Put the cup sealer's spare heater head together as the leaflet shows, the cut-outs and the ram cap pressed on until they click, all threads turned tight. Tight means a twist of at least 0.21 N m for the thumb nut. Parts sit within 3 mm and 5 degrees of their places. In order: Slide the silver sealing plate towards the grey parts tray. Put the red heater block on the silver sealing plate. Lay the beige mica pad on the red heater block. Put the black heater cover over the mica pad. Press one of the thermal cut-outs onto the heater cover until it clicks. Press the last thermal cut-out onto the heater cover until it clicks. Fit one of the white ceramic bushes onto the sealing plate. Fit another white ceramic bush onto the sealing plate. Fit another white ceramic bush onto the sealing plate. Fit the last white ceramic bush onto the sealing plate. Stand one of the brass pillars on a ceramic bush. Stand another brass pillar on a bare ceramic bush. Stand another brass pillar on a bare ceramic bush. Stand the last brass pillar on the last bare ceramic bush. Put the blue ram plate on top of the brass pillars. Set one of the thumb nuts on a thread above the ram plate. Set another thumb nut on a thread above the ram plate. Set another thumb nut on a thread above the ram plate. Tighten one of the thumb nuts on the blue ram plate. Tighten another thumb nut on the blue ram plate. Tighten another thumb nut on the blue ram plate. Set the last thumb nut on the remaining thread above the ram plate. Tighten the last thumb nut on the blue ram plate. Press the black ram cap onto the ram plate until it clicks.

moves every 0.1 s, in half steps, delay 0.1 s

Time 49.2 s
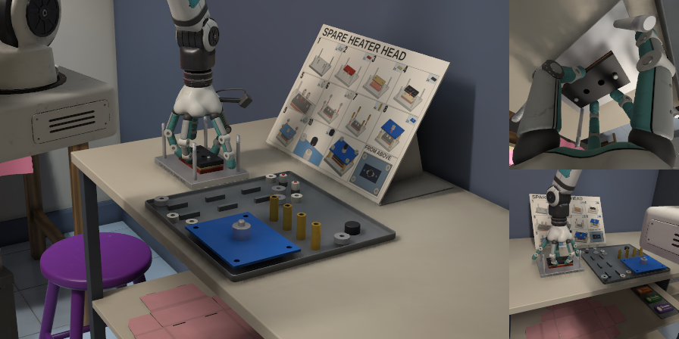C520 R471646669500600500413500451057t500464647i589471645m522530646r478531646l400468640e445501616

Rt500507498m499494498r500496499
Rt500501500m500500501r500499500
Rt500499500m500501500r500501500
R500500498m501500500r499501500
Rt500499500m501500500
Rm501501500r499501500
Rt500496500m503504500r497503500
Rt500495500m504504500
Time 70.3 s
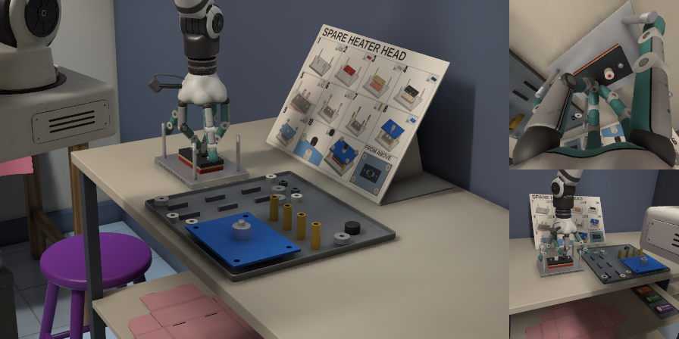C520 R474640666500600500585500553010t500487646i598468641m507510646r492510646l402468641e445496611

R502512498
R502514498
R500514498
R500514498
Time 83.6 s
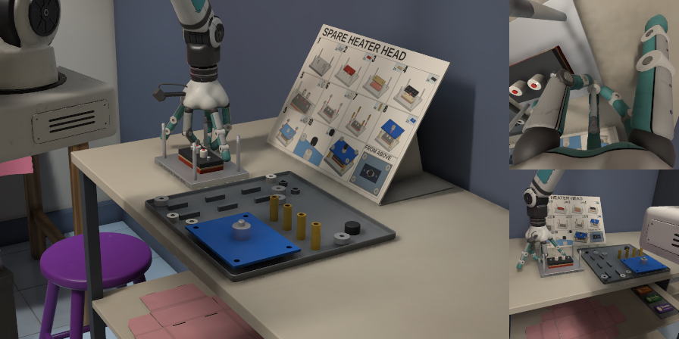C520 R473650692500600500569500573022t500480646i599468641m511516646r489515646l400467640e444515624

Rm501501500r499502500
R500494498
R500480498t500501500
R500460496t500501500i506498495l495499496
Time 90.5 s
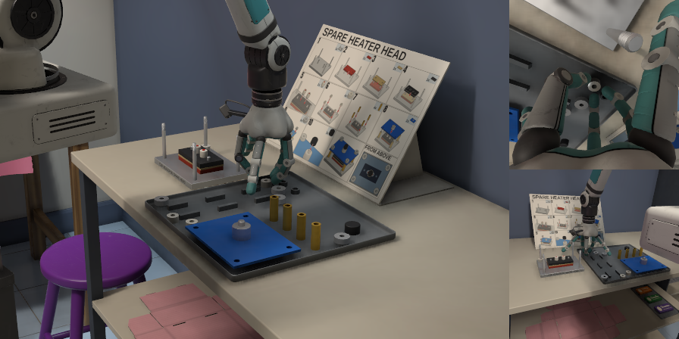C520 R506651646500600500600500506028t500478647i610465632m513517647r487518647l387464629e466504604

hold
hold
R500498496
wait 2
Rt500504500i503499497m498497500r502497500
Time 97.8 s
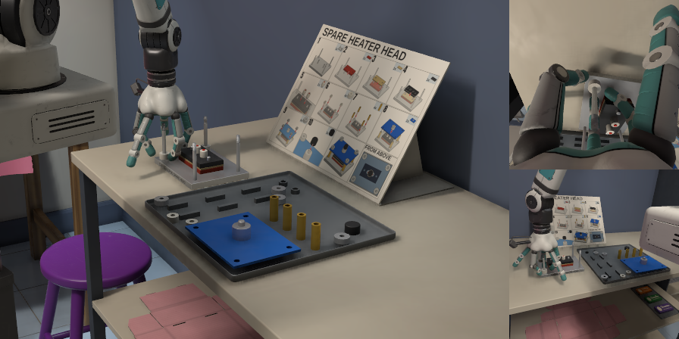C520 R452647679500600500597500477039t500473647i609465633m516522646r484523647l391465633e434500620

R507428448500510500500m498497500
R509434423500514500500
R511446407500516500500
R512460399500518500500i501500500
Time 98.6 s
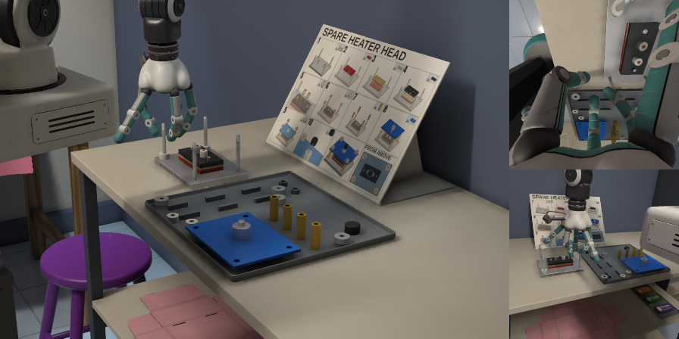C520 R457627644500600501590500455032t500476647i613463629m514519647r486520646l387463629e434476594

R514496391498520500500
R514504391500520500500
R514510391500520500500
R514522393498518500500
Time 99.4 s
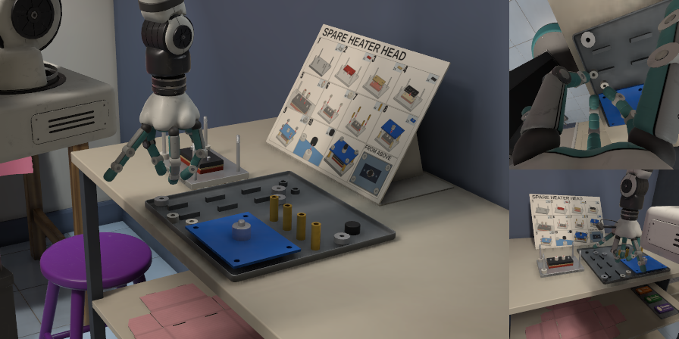C520 R463636603500600501575501433032t500476647i613463629m514519647r486520646l387463629e447476585

R500540492
R500520498500500500500
hold
hold
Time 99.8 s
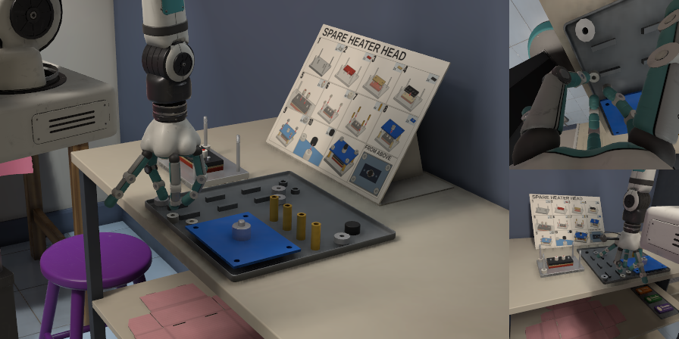C520 R463644601500600500574500433032t500476647i613463629m514519647r486520646l387463629e451480588

hold
hold
hold
hold
R502512500
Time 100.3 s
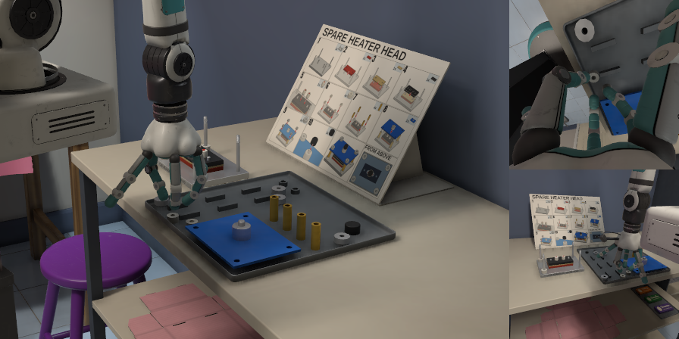C520 R463643601500600500574500433032t500476647i613463629m514519647r486520646l387463629e451480588

R502522500
R502524500
R500518498
R500514498
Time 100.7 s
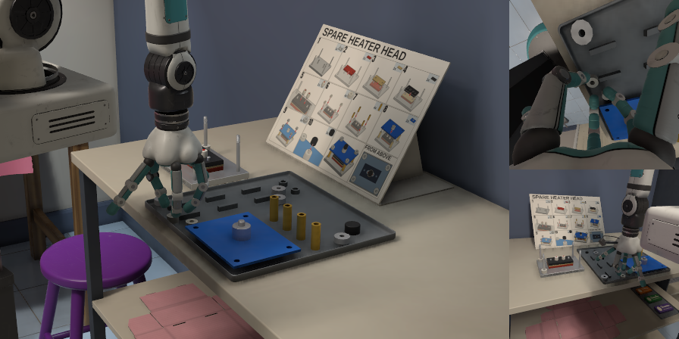C520 R464648602500600500574500433032t500476647i613463629m514519647r486520646l387463629e454485592

R500514498
R500514498
R500512498
R498506498
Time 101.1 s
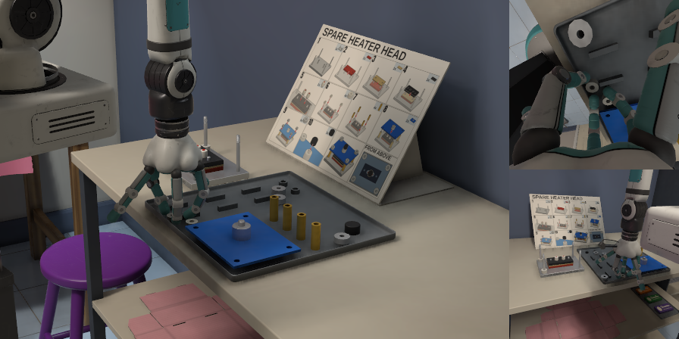C520 R464651602500600500574500433032t500476647i613463629m514519647r486520646l387463629e456487594

R498502496
hold
hold
Rt500502500m499499500r501499500
Rt500505500m497496500r503496500
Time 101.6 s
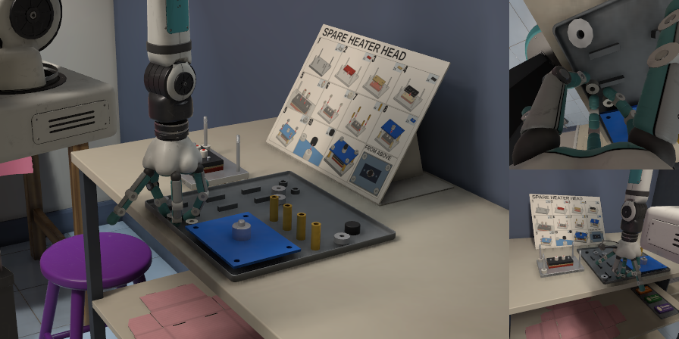C520 R464652602500600500574500433032t500476647i613463629m514519647r486519647l387463629e457488594

Rt500508500m495493500r505493500
Rt500506500r506492500
Rt500505500r503496500
Rt500502499m499498499r501499499
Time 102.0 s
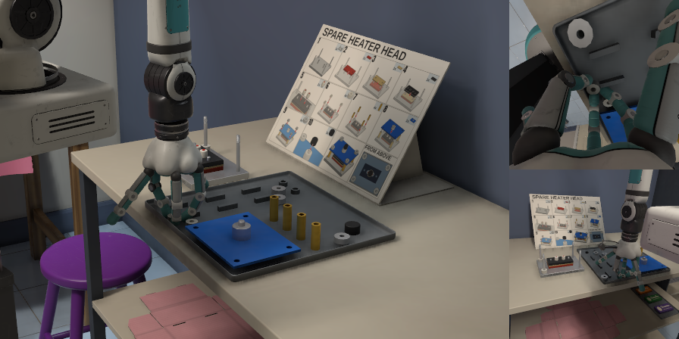C520 R464652602500600500574500433019t500482647i613463629m510514647r490514648l387463629e457488594

Rt500505497i498501502m498496497r502497497l501500501
Rt500508495i495502504m496494496r504494496l504501504
R500498498t500509495i494502505m495493495r505492495l507502506
R500490498i494502505l507502506
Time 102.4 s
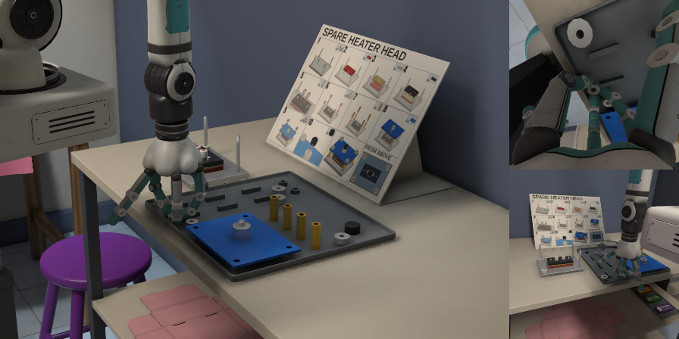C520 R464652602500600500574500433018t500484646i608465633m509514646r490514647l391464633e457488594

R502482502i494502505m495493496r506492495l506502505
R513474511500502500500i494502505m496493497l506502505
R527470524i494502504l506502504
R542462540500504500500i494502504
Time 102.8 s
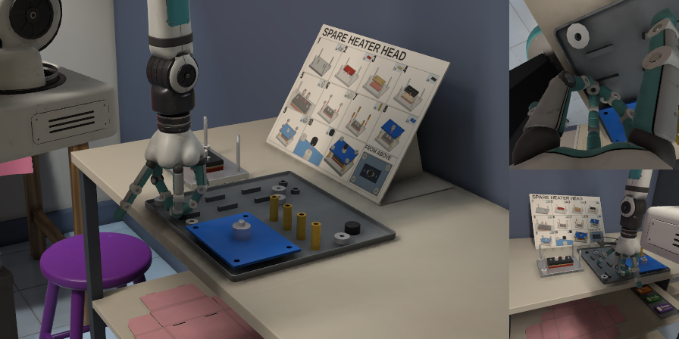C520 R467647605500600500574500432017t500484646i602467638m509513646r489514646l398467639e454484592

R551456553500506500500i493502504
R554452563500506500500i493502504m496495496l505502503
R554452571500506500500i494502504l506502503
R551454575500506500500i494502503l506502503
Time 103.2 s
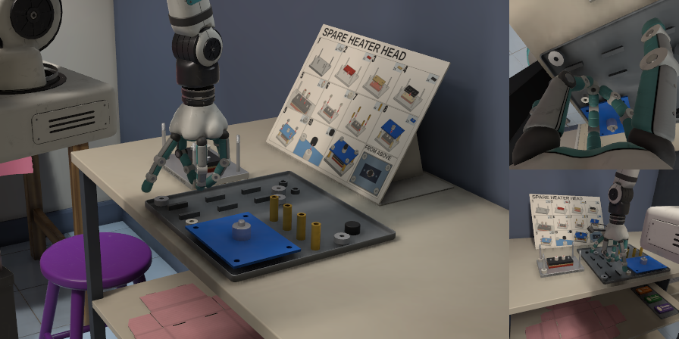C520 R478637618500600500570500429017t500484646i594470643m509513646r489514646l404469642e451481590

R547456579500506500500l505502502
R543456582502506500500i498500501l505502502
R539458586502506500500i498500500
R531462588500506500500
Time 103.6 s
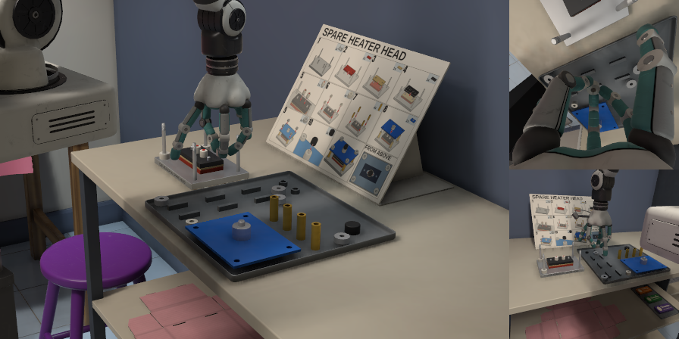C520 R487628637500600500567500426017t500484646i590470645m509513646r489514646l410471644e449482592

R525466589500506500500
R521472583502506500500
R514480571502506500500
R507492552
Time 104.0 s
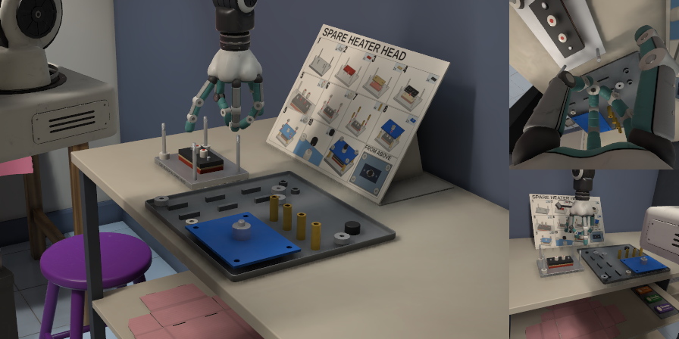C520 R491623655500600500564500423017t500484646i588471645m509513646r489514646l411471645e449486598

R504502534
R503504514
hold
R500498496m495496498r507493495
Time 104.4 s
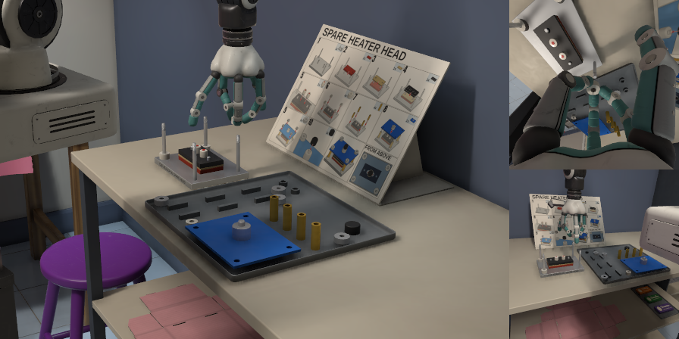C520 R491623660500600500563500423017t500484646i589471645m509513646r489514646l411471645e450488601

hold
hold
hold
R500498498
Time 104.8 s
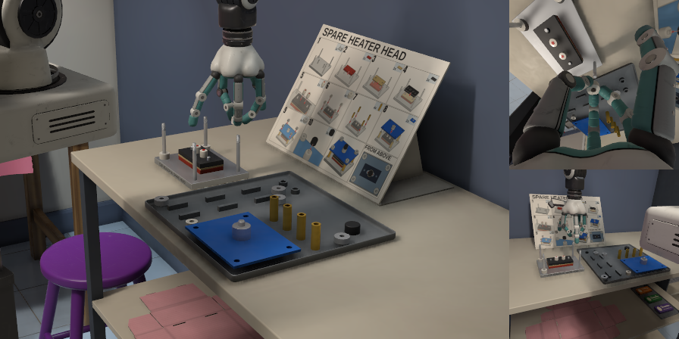C520 R491623660500600500563500423017t500484646i589471645m509513647r489514646l411471645e450488601

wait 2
R500514500502500498500
R502528500502500496500
R502528500
R502520498502500498500
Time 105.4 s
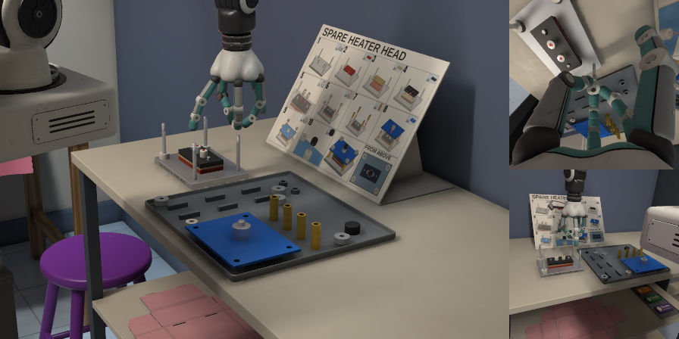C520 R492627660502600501564500423017t500484646i589471645m509513647r489514646l411471645e451491603

R502514498
R500516496
R500524498
R500534498
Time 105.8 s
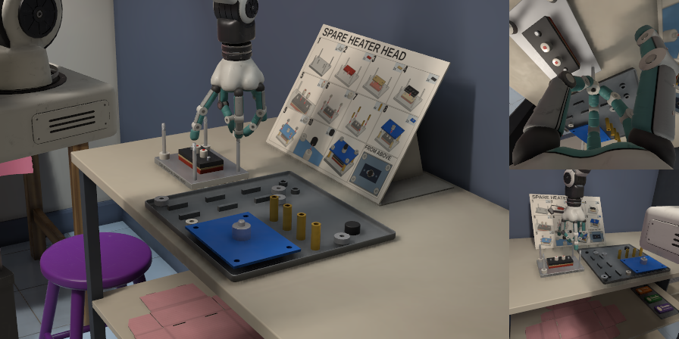C520 R492632660502600501564500423017t500484646i589471645m509513647r489514646l411471645e452493605

R500550498
R500562496
R500560498
R500548498
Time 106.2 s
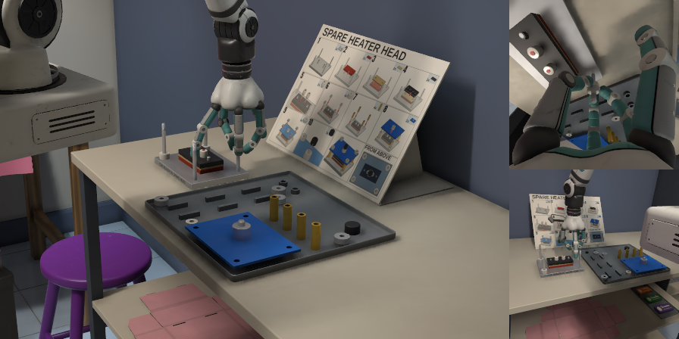C520 R492643660502600501564500423017t500484646i589471645m509513647r489514646l411471645e455500609

R500532496
R500518496
R500508498
Rt499508496m495495496
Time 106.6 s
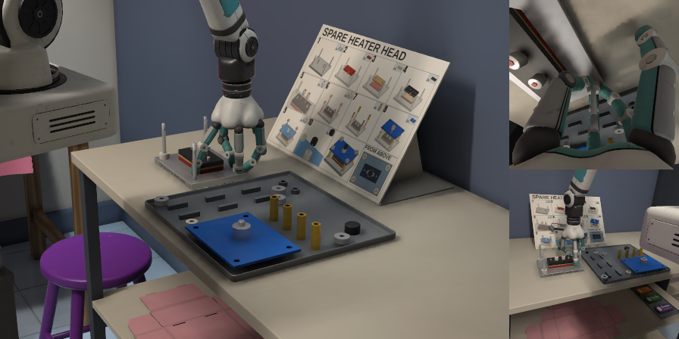C520 R492650660502600501564500423017t500484646i589471645m509513647r489514646l411471645e456504611

R500500498
hold
Rt499506497m497496498r506495497
Rt500502499m499499499r502498499
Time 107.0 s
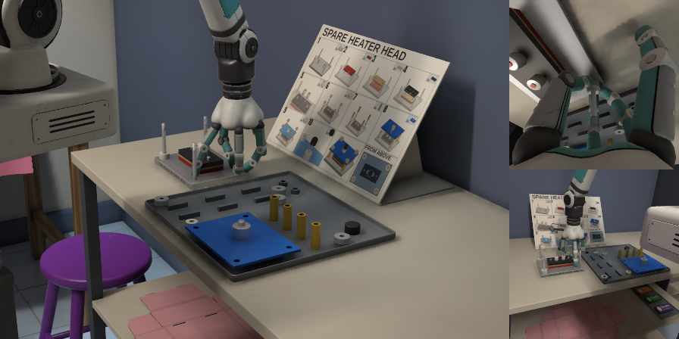C520 R492650660502600501564500423017t500484646i589471645m509513646r489513646l411471645e456504611

Rt500499500m500501500r500501500
Rm500501500
Rt500499500m500501500r499501500
Rt500499500m501501500r499501500
Rt500496500i503499499m502504500r498503500l497499499
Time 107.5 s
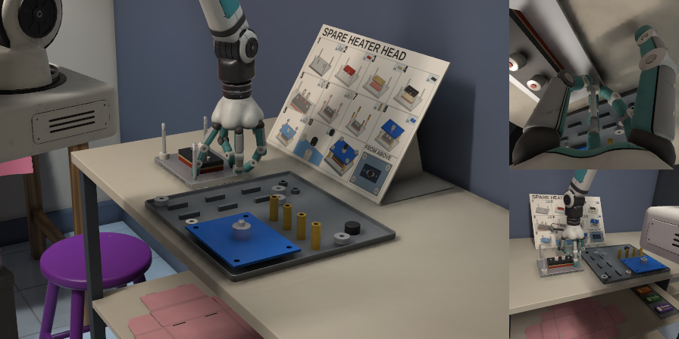C520 R492650661502600501564500423019t500483646i589471645m510514646r488514646l411471645e456504611

Rt500493500i510497495m505506500r497506500l490497495
Rt500492501i513496493r496507501l484495491
Rt500493501i513496492r496507501l485495490
R500496496t500494501i512496492l488496491
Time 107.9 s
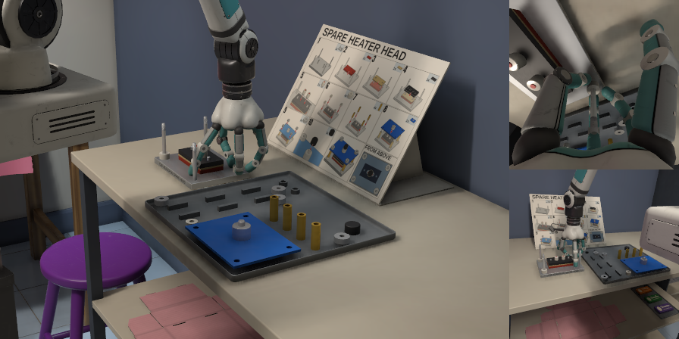C520 R492650661502600502564500423030t500477646i599468640m514519646r486519646l399468639e456504611

R500476496t500497501i512496490r499503501l490497492
R500450498t500502499i508498493m499498499r501499499l494498495
R500422500t500510496i501500499m496494497r505493497l501500500
R498408496500498500500t500501500i503499498m499500500r500499500l499499499
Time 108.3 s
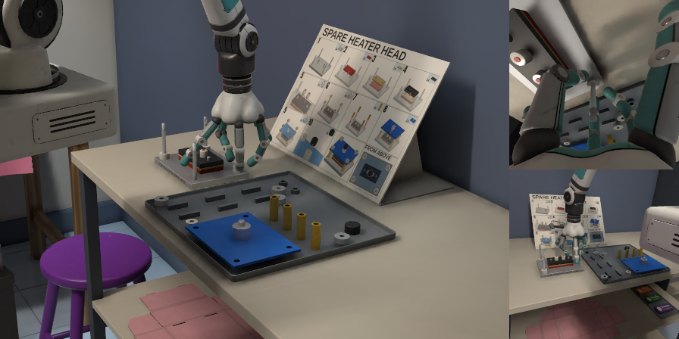C520 R492643660502600502564500423034t500475646i611464631m514519646r485521646l388464630e454498608

R495414482498488500500r499501501
R490430469498478500500t500502499i499500501m498498499r501498499l500500501
R488456459498468500500t500499501i500500499m501501501r500501501l500500499
R485476453498464500500t500501500i500501500m500499500r501499500l500500499
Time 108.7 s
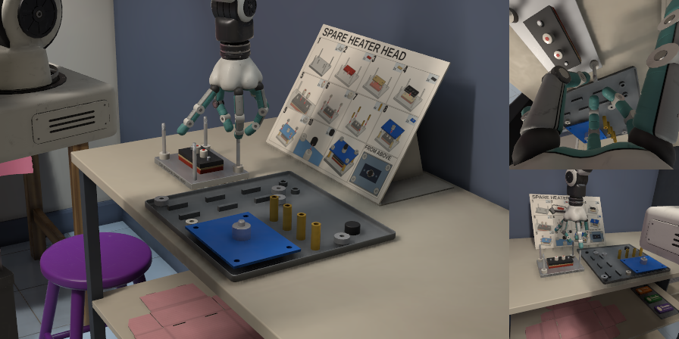C520 R491626656503600501572499431029t500478645i611464630m512517645r486519645l389464630e449487599

R485490451498462500500t500504498i497501502m498497498r503497498l503501502
R485494451500462502500t500499501i501500499m501501501r500500501l498500499
R485496451500462502500l499500500
R485498449498462500500m502503502l498499498
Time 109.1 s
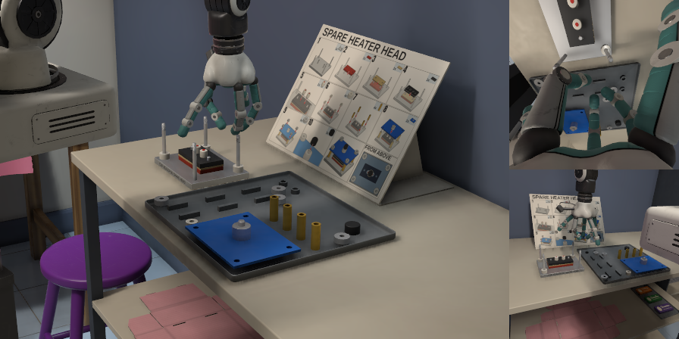C520 R488624646502600502589499454027t500479645i611464631m512517645r487518646l388464630e447482594

R483498449498462500500
R483500451498460500500
R485502451498460500500
R485504451500462500500
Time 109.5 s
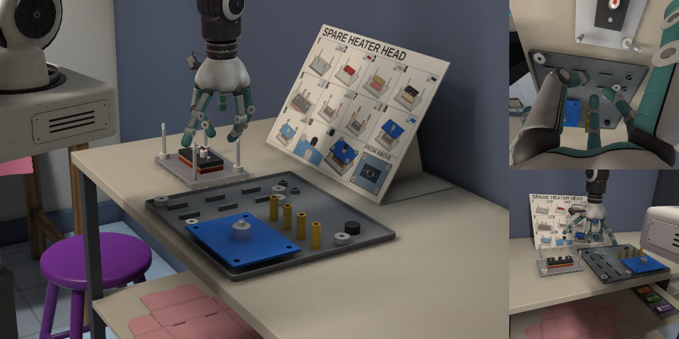C520 R484625636502600501598499482031t500476647i612464629m514519647r486520647l388463629e446478589

R485504449500462500500
R485504449498462500500
R483506451498462500500
R483508451500462500500
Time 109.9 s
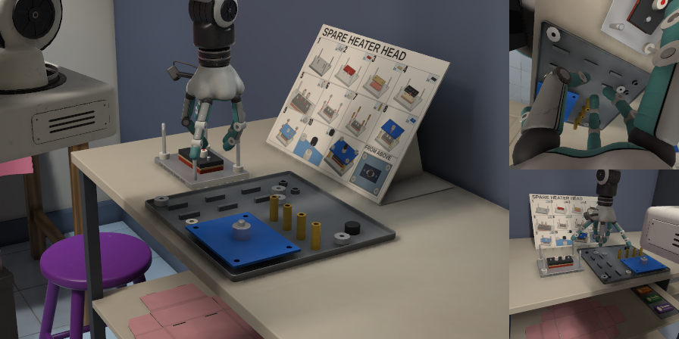C520 R481626626501600501599499510031t500476647i612464629m514519647r486520647l387463629e445476585

R485510451500462500500
R485510451498462500500
R485512451498462500500
R485514449500462502500
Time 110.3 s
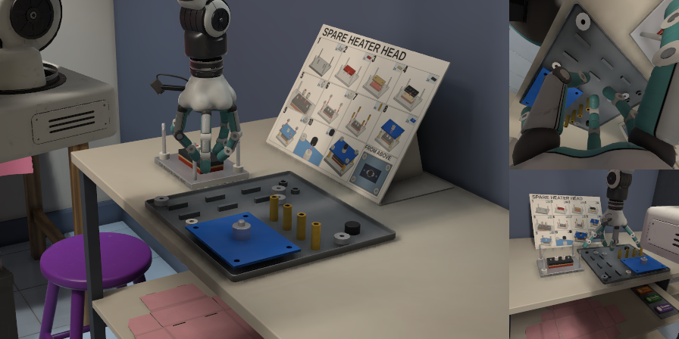C520 R478628615501600500592499538031t500476647i612464629m514519647r486520647l387463629e446475582

R483516449500462502500
R483518451500462500500
R483522451498460500500
R485526451498462500500
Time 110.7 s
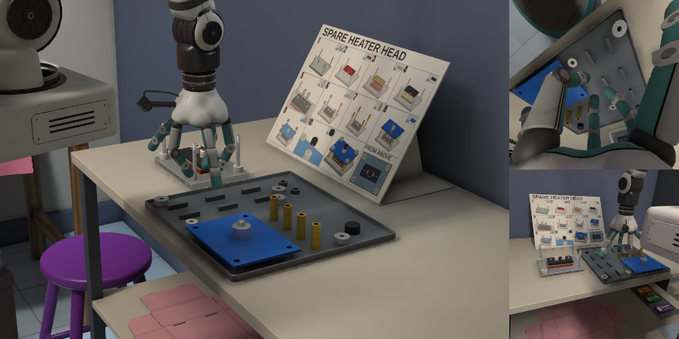C520 R475632605500600501578499563031t500476647i612464629m514519647r486520647l387463629e448475580

R485532455500466500500
R488536461500470500500
R492536470500478500500
R495532482500488500500
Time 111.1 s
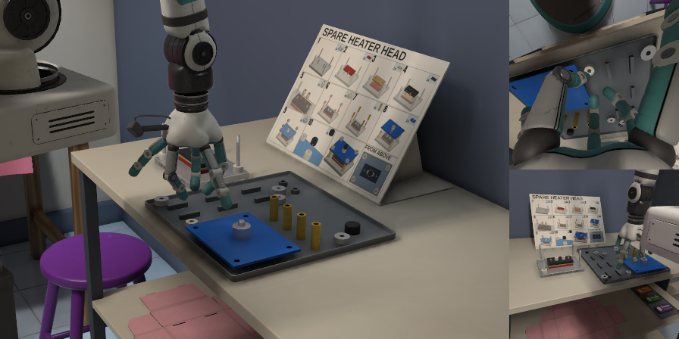C520 R472640596500600500560500580031t500476647i612464629m514519647r486520647l387463629e454479582

R496518492
R498506496
hold
R500498498
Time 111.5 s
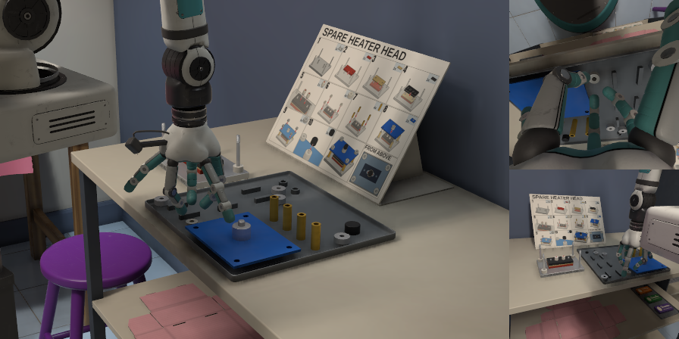C520 R472643595500600500557500582031t500476647i612464629m514519647r486520647l387463629e457481583

hold
hold
hold
R502512500
R504526502
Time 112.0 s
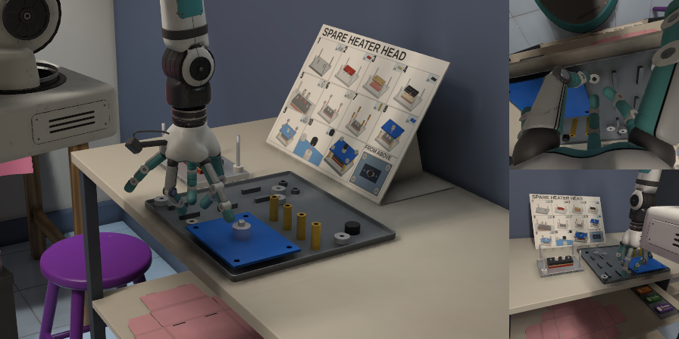C520 R472644595500600500557500582031t500476647i612464629m514519647r486520647l387463629e457482584

R504528500500498500500
R502522498
R500518498
R498518498
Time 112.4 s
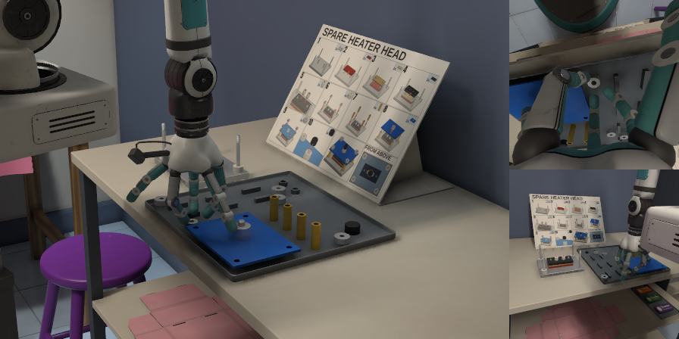C520 R473649595500600500557500582031t500476647i612464629m514519647r486520647l387463629e462486587

hold
hold
hold
hold
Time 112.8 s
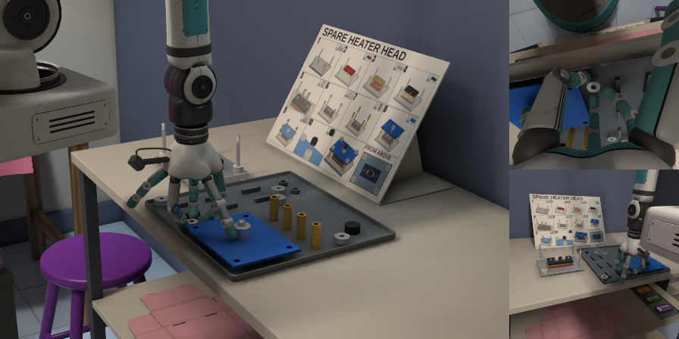C520 R473651596500600500557500582031t500476647i612464629m514519647r486520647l387463629e463488588

Rt500502500m499499500r501498500
R500500498t500505500m497496500r503495500
Rt500509500m495493500r505493500
Rt500505500m497496500r503495500
Rt500505500m497495500r504495500
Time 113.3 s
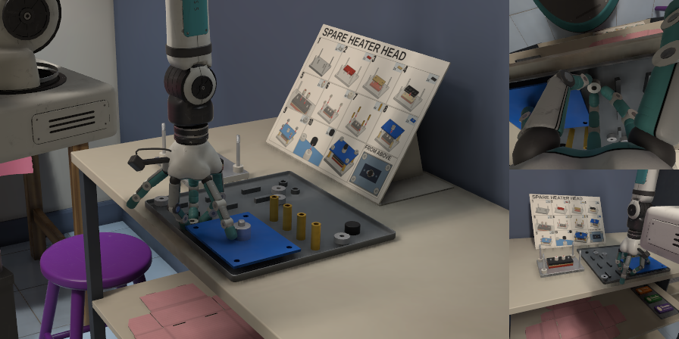C520 R473651596500600500557500582019t500483647i612464629m510514647r489514647l387463629e463488588

Rt500502499m499498499r502498499
Rt500506497i499500501m497495497r503496497l502501502
Rt500510494i497501503m495493495r505493495l504502504
R500498498i494502505m494493495r505493495l506502505
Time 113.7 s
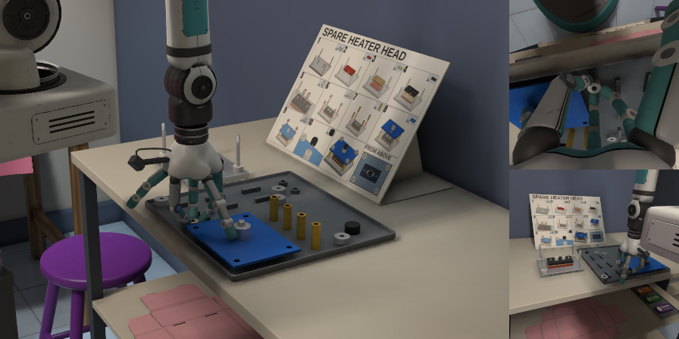C520 R473651596500600500557500582017t500484647i611464630m510513647r490513647l389464630e463488588

R500490498i494502505l506502505
R498482502i494502505l506502505
R499474514500498500500i494502505l506502505
R500466530500494500500i494502504l506502504
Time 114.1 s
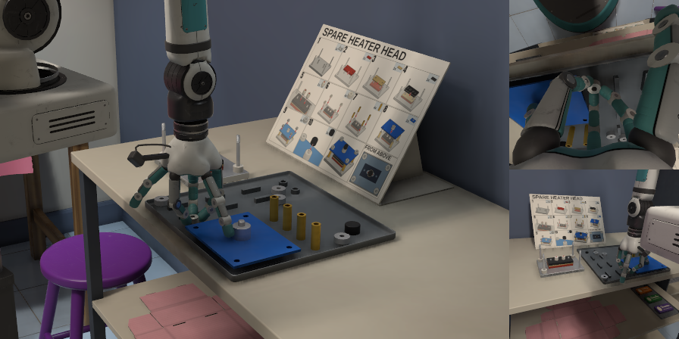C520 R472648597500600500556500583016t500485646i604466636m510513646r490513647l396466636e460485587

R499456550500492500500i494502504l506502504
R498450566500488500500i493502504l506503504
R497446576500486500500i493502504l506503504
R495446582500486500500i494502504l507502504
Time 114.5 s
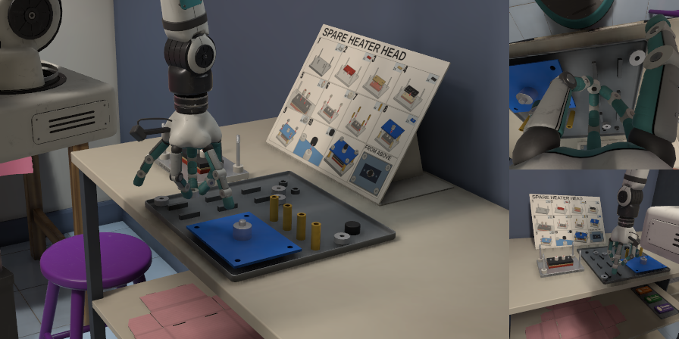C520 R472638610500600500549500587016t500485646i597469641m510513646r490513647l403469641e449479587

R495448586500486500500i495502503l507502504
R497450588502484500500i495502503r506494496l506502503
R497452588502484502500
R497456586502486502500
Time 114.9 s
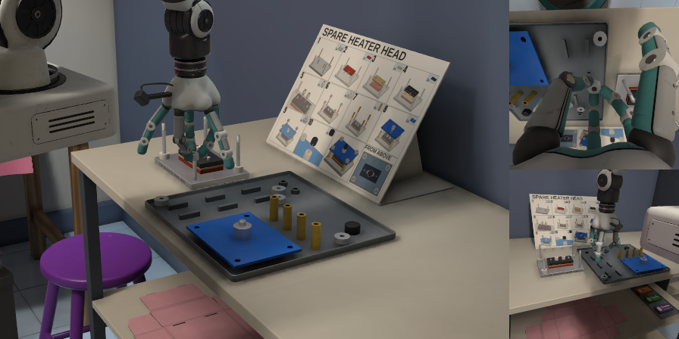C520 R471627630500600500539500592016t500485646i591471644m510513647r490513647l410471645e441476589

R497464580500486500500
R496472570500488500500
R497488550502492500500
R500502530502494500500
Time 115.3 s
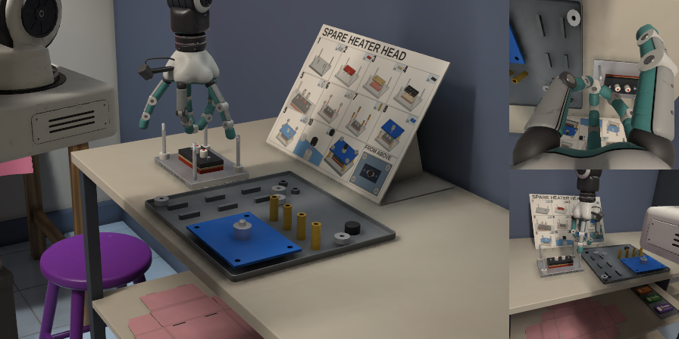C520 R470622645501600500532500595016t500485646i590471645m510513647r491513647l411471645e439477593

R501504512
hold
hold
hold
